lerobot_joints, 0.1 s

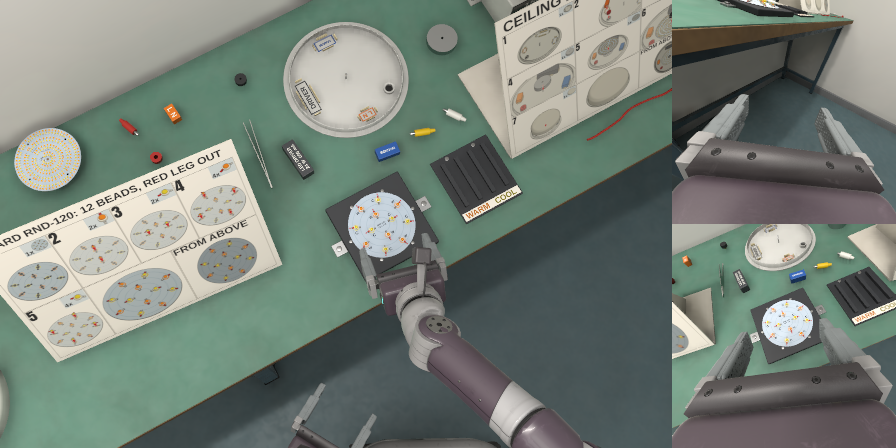R joints -41 -4 70 52 123 -26 73, 529 118 917, 74 17 -64, 23 -97 0, 94. L joints 70 46 48 123 -90 -70 143, 289 205 738, 82 -51 -26, -53 -85 2, 94. Torso joints 549. Base. Camera 238 216 2218, 25 0 -97, -2 -100 0
{"right_j1.pos": -41.4, "right_j2.pos": -3.5, "right_j3.pos": 70.0, "right_j4.pos": 52.5, "right_j5.pos": 123.2, "right_j6.pos": -25.6, "right_j7.pos": 72.9, "right_grip.pos": 100, "left_j1.pos": 70.4, "left_j2.pos": 46.2, "left_j3.pos": 47.9, "left_j4.pos": 122.6, "left_j5.pos": -90.5, "left_j6.pos": -70.4, "left_j7.pos": 142.7, "left_grip.pos": 100, "t1.pos": 548.6, "forward.pos": 0.0, "left.pos": 0.0, "turn_left.pos": 0.0}

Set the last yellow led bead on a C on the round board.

{"done": true}
